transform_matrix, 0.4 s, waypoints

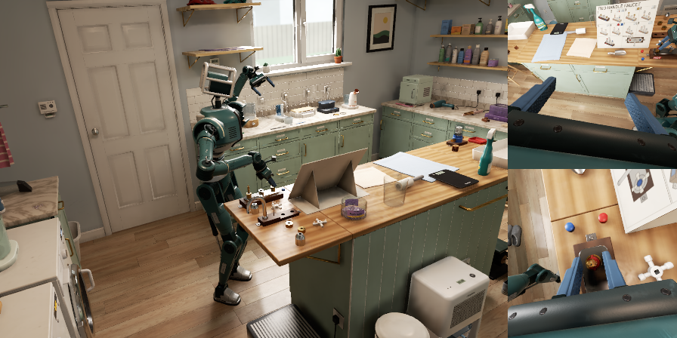R 393 -184 967, 35 35 -87, 69 -72 -1, 32. L 205 431 1379, 73 -37 -57, -63 -69 -36, 110. Base. Camera 899 -1941 1811, -30 87 -38, 95 30 -6
right matrix: 0.627 0.694 0.354 0.393 0.600 -0.720 0.349 -0.184 0.497 -0.006 -0.868 0.967; gripper: 0.032
left matrix: 0.259 -0.632 0.731 0.205 -0.623 -0.687 -0.373 0.431 0.738 -0.359 -0.572 1.379; gripper: 0.110
base: 0.000 0.000 0.000

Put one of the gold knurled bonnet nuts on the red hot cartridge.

right matrix: 0.682 0.625 0.380 0.406 0.541 -0.781 0.312 -0.200 0.491 -0.007 -0.871 1.030; gripper: 0.054
left matrix: 0.259 -0.631 0.731 0.204 -0.623 -0.687 -0.373 0.432 0.738 -0.359 -0.571 1.379
